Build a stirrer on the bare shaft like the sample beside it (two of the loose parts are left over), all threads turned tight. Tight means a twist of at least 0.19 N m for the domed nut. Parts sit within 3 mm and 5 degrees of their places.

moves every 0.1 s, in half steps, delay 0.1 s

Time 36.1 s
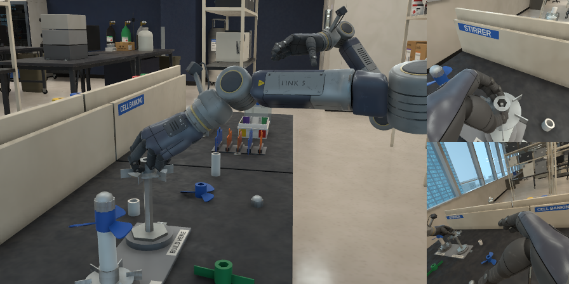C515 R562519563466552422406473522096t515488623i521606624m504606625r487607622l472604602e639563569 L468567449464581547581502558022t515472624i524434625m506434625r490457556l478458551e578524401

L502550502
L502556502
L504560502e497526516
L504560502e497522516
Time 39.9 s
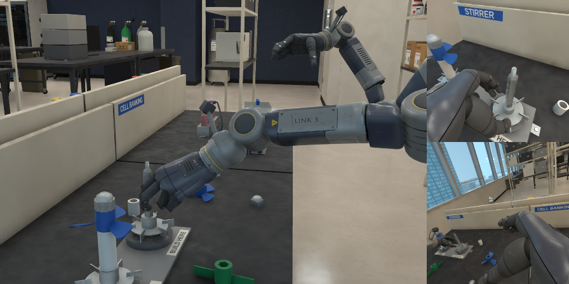C515 R562519563466552422406473522096t515488623i521606624m504606625r487607622l472604602e639563569 L478581446464581547582502558050t515486624i524421626m506420625r490460566l478461560e587532395

L584450535502506500500e538496468
L583464551502504502500e531506480
L580476563504504502500e520514493
L574486574504506500500e508520506
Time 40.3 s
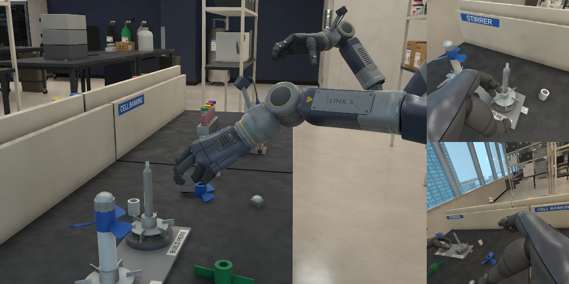C515 R562519563466552422406473522096t515488623i521606624m504606625r487607622l472604602e639563569 L496571455465579550584503555050t515486624i524421626m506420625r490460566l478461560e594533390

L567492582502508500500e495524516
L557500589502508500500e484526527
L551504591504506500500e476528535
L542508596504506500500e467528546
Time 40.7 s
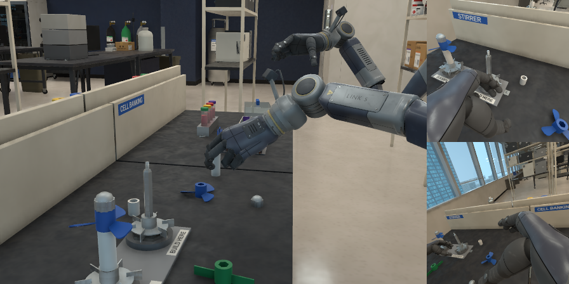C515 R562519564466552422406473522096t515488623i521606624m504606625r487607622l472604602e639563569 L510570473467578553586501551050t515486624i524421626m506420625r490460566l478461560e592539395

L534512598504506502500e459524554
L526514601504506502500e456522563
L518516601502506500500e456522569
L510518600502506502500e458518575
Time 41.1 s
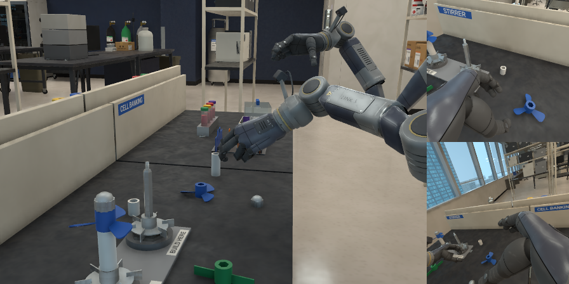C515 R562519564466552422406473523096t515488623i521606624m504606625r487607622l472604602e638563569 L516573495469577556588501547050t515486624i524421626m506420625r490460566l478461560e583544409

L506518600504506502500e460512576
L500518600e461506580
L494520601502504502500e463502584
L488522599502506502500e469500586
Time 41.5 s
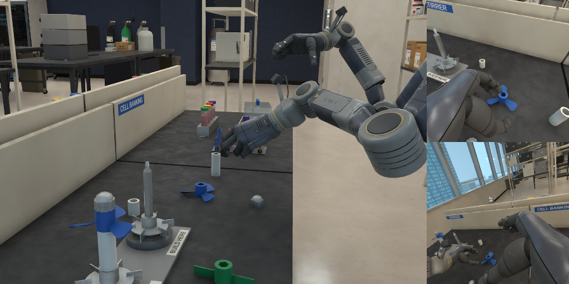C515 R562519564466552422406473523096t515488623i521606624m504606625r487607622l472604602e639563569 L516577518471575559590500544050t515486624i524421626m506420625r490460566l478461560e574546427

L482520597504506502500e475496586
L477520593e477490587
L475520590502504502500e481486589
L473518582e489484583
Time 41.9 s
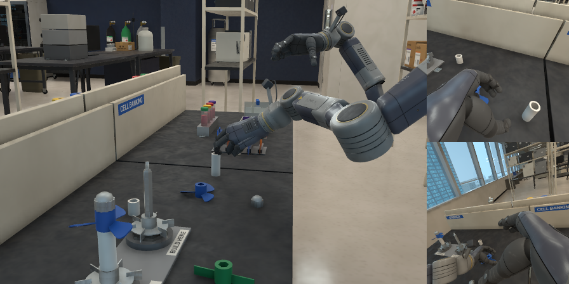C515 R562519564466552422406473523096t515488623i521606624m504606625r487607622l472604602e639563569 L512583540473574561591500540050t515486624i524421626m506420625r490460566l478461560e569544446

L474516568502502500500e494484574
L477514551
L480512539502500502500
L485508525
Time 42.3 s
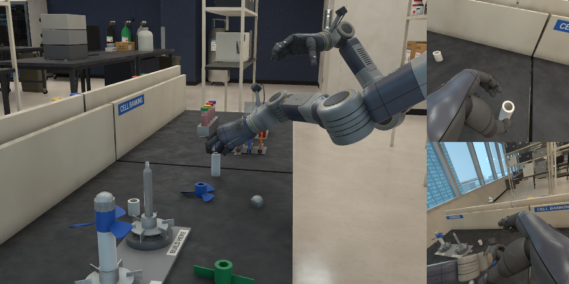C515 R562519564466552422406473523096t515488623i521606624m504606625r487607622l472604602e639563569 L506587554474574562592500539050t515486624i524421626m506420625r490460566l478461560e569542460

L493504510
L498502502
hold
hold
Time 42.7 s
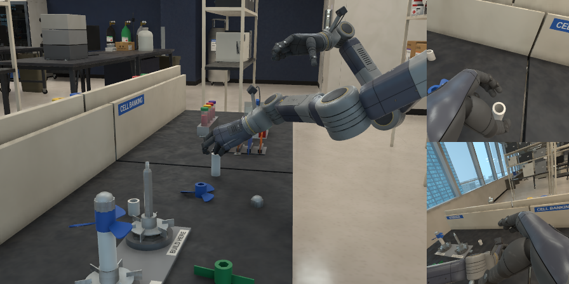C515 R562519564466552422406473523096t515488623i521606624m504606625r487607622l472604602e639563569 L505588557473573563592500539050t515486624i524421626m506420625r490460566l478461560e569542462

hold
hold
hold
L500500496
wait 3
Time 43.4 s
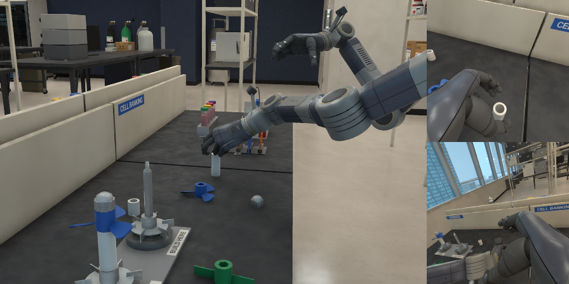C515 R562519564466552422406473523096t515488623i521606624m504606625r487607622l472604602e639563569 L504588557473573563592500539050t515486624i524421626m506420625r490460566l478461560e569542462

L502508498t500492500i500509500m500508500
L502518496t500488500i500512500m500512500
L502528496t500488500i500512500m500512500
L502532498t500490500i500511500m500512500
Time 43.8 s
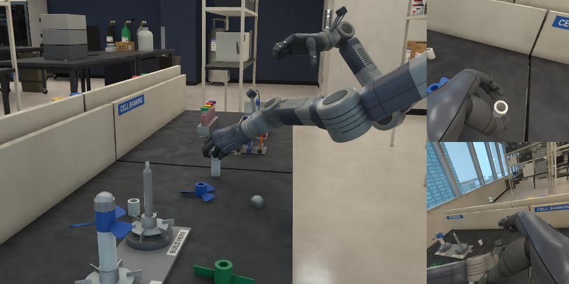C515 R562519564466552422406473523096t515488623i521606624m504606625r487607622l472604602e639563569 L504592557473573563592500539030t515476624i524431626m506431625r490460566l478461560e570543463

L502528498t500492500i500506500m500505500
L502518498t500502500i500501500m500505500
L502510498t500497499i500502499m500500499
Lt501493497i499505498m500502498r500499498l501499498
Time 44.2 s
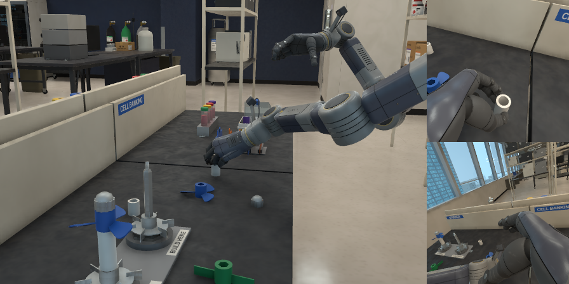C515 R562519564466552422407473523096t515488623i521606624m504606625r487607622l472604602e639563569 L504597556473573563592500539024t515474625i524435626m506436626r490460566l478461560e572545464

Lt501488497i499506498m500503498r500500497
Ll501499497
Li499506498m500504499r500500497
Lr500500497l500500498
L502494498l500500498e496492500
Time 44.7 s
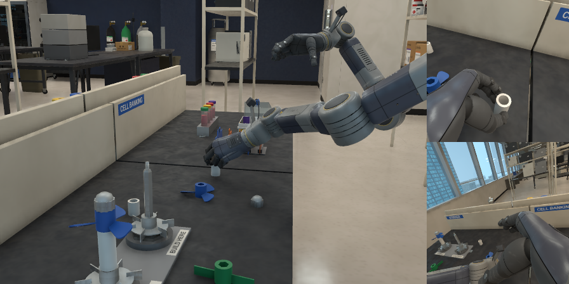C515 R562519564466552422406473523096t515488623i521606624m504606625r487607622l472604602e639563569 L504597556473573563592500539021t515472624i524435625m506436625r490460562l479460556e572545464

L500490494r500500497l500500498
L497482488
L495476480r500499497l500499498
L492472470
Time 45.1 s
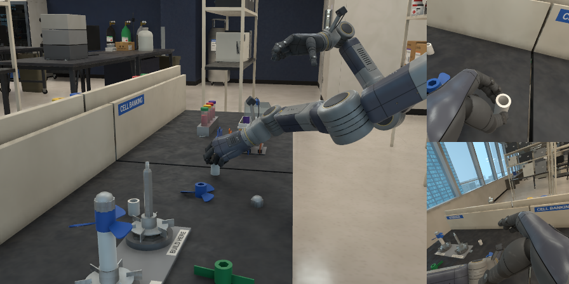C515 R562519564466552422406473523096t515488623i521606624m504606625r487607622l472604602e639563569 L504595555473573563592500539021t515472624i524436625m506436625r490460559l479460554e570544461

L490470459
L485466451500498500500i499506499m500503499r500499498l500499498e489492457
L483464441500494498500e489490455
L480460433500492500500e493492448
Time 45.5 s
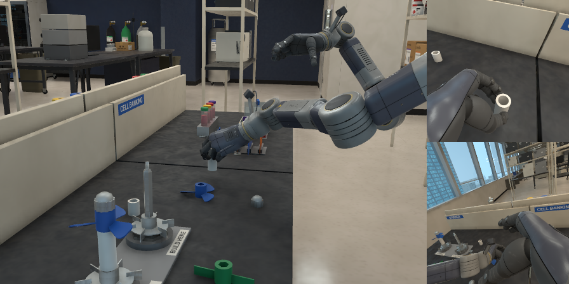C515 R562519564466552422406473523096t515488623i521606624m504606625r487607622l472604602e639563569 L500588545472573562592500540021t515472624i524435625m506436625r490459557l478459552e568543451

L478458425500492500500r500499499e497492444
L475458417500490500500e498490440
L473456411500488500500e500488440
L473458409500488500500e505490442
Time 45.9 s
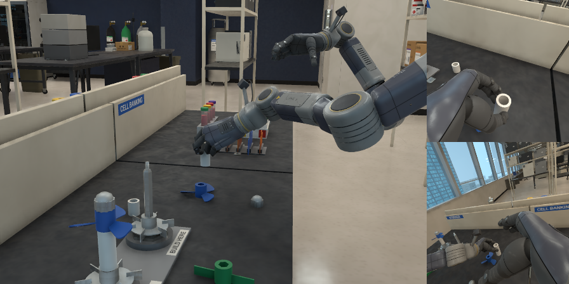C515 R562519564466552422406473523096t515488623i521606624m504606625r487607622l472604602e639563569 L495579528468573560588500547021t515472624i524435626m506436625r490458556l478458551e568541437

L473458409500488500500e507488446
L473458409500488500500e507488450
L473458411500488500500e507486451
L473460411500488500500e507484455
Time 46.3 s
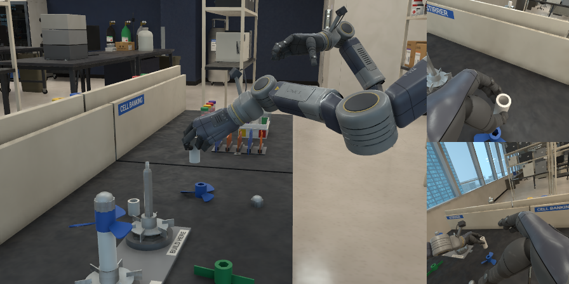C515 R562519564466552422406473523096t515488623i521606624m504606625r487607622l472604602e639563569 L488570508463573557584500555021t515472624i524435626m506436625r490458556l478458551e570538425

L471460410500486500500e510482457
L471460410500486500500e510482459
L473462409500488500500e510482461
L473462409500488500500e510482463
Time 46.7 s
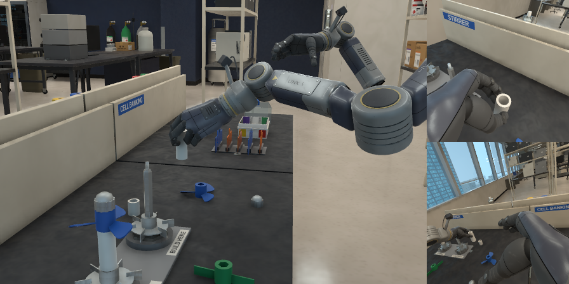C515 R562519564466552422406473523096t515488623i521606624m504606625r487607622l472604602e639563569 L481562487457573553578500563021t515472624i524435626m506436625r490458556l478458551e573534415

L473464409500488500500e510480467
L473466409500488500500e510480469
L473466411500490500500e510480471
L475470419500492500500e509482475
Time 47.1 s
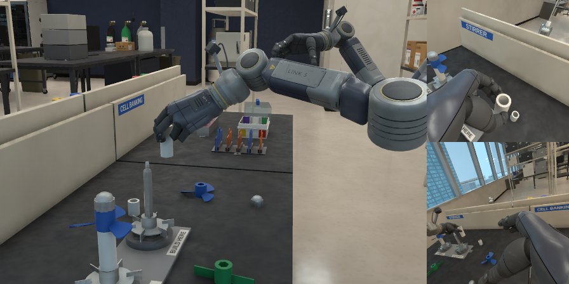C515 R562519564466552422406473522096t515488623i521606624m504606625r487607622l472604602e639563569 L474554467453573549572499570021t515472624i524435626m506436625r490458556l478458551e575530407

L480474429500494502500e507486482
L483480443498496502500e505486486
L487488457
L494496470500498500500
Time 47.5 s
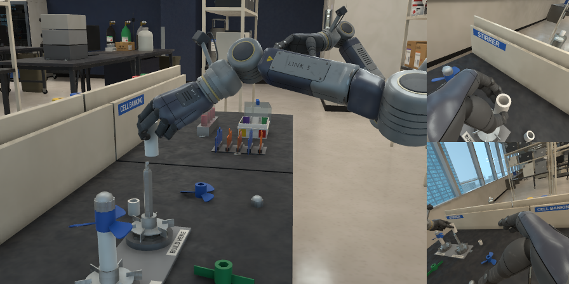C515 R562519563466552422406473522096t515488623i521606624m504606625r487607622l472604602e639563569 L469549452451573547569500572021t515472624i524435626m506436625r490458556l478458551e577527403

L497498484
hold
hold
hold
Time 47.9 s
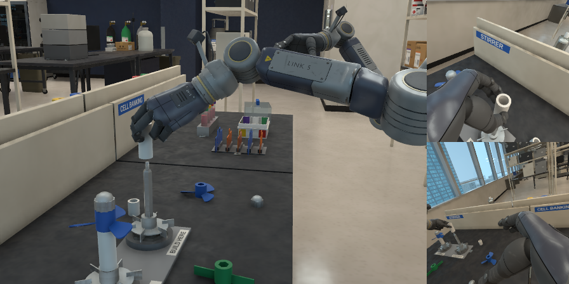C515 R562519564466552422406473523096t515488623i521606624m504606625r487607622l472604602e639563569 L468550449451573547569500573021t515472624i524435626m506436625r490458556l478458551e577527403

hold
hold
L504496504
hold
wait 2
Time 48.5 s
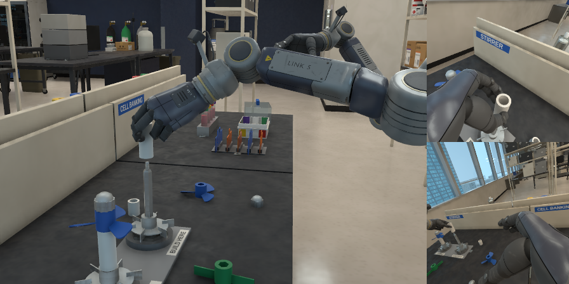C515 R562519564466552422406473523096t515488623i521606624m504606625r487607622l472604602e639563569 L468549449451573547568500573021t515472624i524435626m506436625r490458556l478458551e577527403

L504502500498500502500
L506506500
L504508498498500502500
L504510500
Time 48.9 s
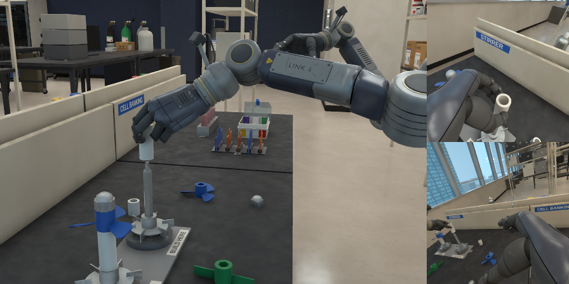C515 R562519564466552422406473523096t515488623i521606624m504606625r487607622l472604602e639563569 L468551449450573546569502573021t515472624i524435626m506436625r490458556l478458551e578528403

L504514500
L502516500
L502516500
L504514502
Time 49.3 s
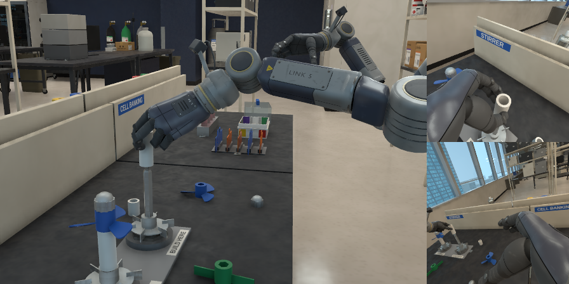C515 R562519564466552422406473523096t515488623i521606624m504606625r487607622l472604602e639563569 L468555449450573546569502573021t515472624i524435626m506436625r490458556l478458551e579531403

L504516502
L502516502
L502518502e500504502
L504522502
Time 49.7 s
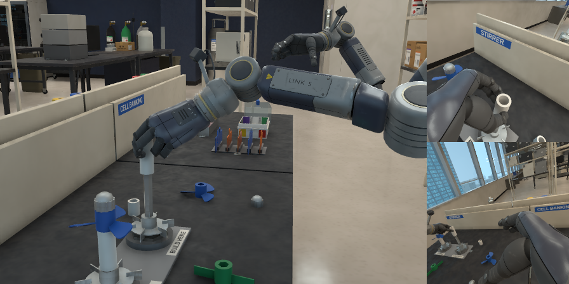C515 R562519564466552422406473523096t515488623i521606624m504606625r487607622l472604602e639563569 L468559449450573546569502573021t515472624i524435626m506436625r490458556l478458551e579532403

L504528500
L502538500
L502548500
L504554502e507522512
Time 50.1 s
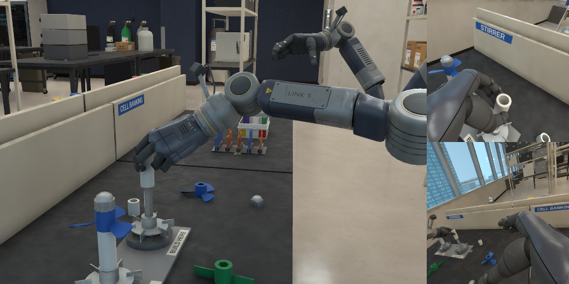C515 R562519564466552422406473523096t515488623i521606624m504606625r487607622l472604602e638563569 L468568449450573546569502573021t515472624i524435626m506436625r490458556l478458551e581537405

L504554502e505520512
L502550502e503520512
L502540502e503518512
L502528502e501512510
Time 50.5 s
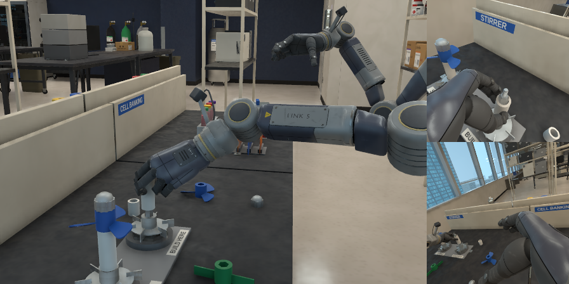C515 R562519564466552422406473523096t515488623i521606624m504606625r487607622l472604602e639563569 L468579449450573546569502573021t515472624i524435626m506436625r490458556l478458551e582541407

L502518502
L502510502
hold
hold
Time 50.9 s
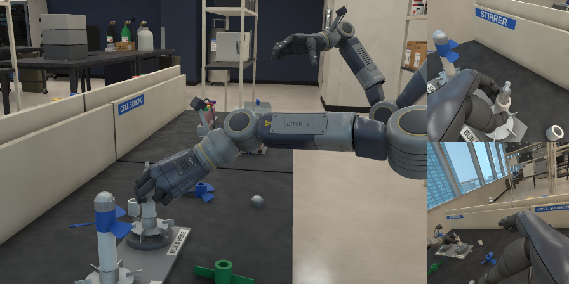C515 R562519564466552422406473522096t515488623i521606624m504606625r487607622l472604602e638563569 L468582449449573546569502573021t515472624i524435626m506436625r490458556l478458551e582542408

hold
Lt500495499i500504499m500501500
Lt500499500i500500501m500500501
Lt500502500i500498500m500498500
Lt500503500i500497500m500497500
Lt500504500i500496499m500496499
Lt500508500i500491500m500491500r500501502l500501501
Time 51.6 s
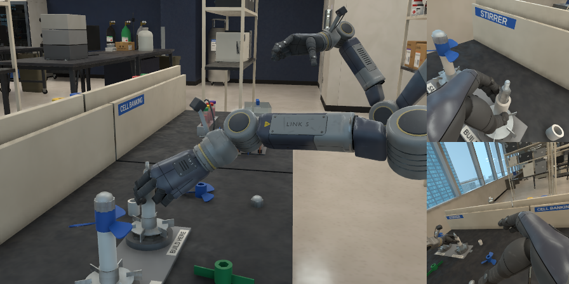C515 R562519564466552422406473523096t515488623i521606624m504606625r487607622l472604602e638563569 L468582449450573546569502573028t515475624i524432626m506433625r490458556l478458551e582543408

Lt500513500i500486499m500486500r500503503l500500503
Lt500510501i500489500r500501506l500501503
Lt500506500r500501504l501502506
Lt500502500r500500503
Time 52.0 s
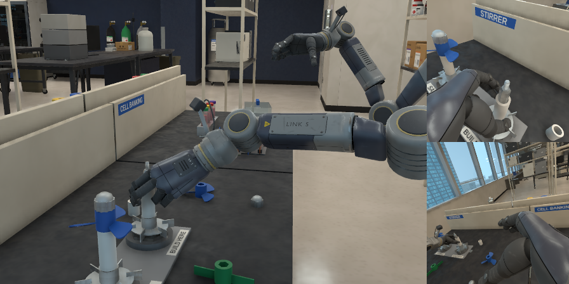C515 R562519564466552422406473523096t515488623i521606624m504606625r487607622l472604602e638563569 L468582449450573546569502573052t515487625i524419626m506420625r490460561l478460555e582543408

Lr500500502
Lr500500502l500500502
Lr500500502l500500502
Lr500500502
L504498500r500500502
hold
L504494498
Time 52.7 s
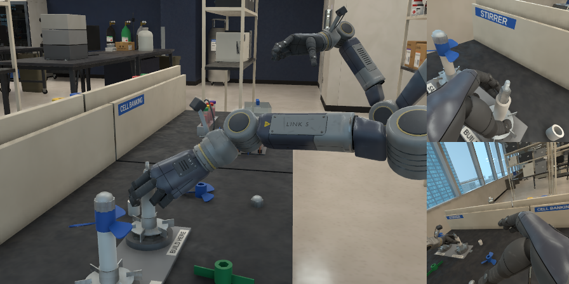C515 R562519564466552422406473523096t515488623i521606624m504606625r487607622l472604602e638563569 L468582449450573546569502573053t515487624i524419626m506419625r490460565l479461560e582543408

L508486496
L512476493
L514470493
L519460491
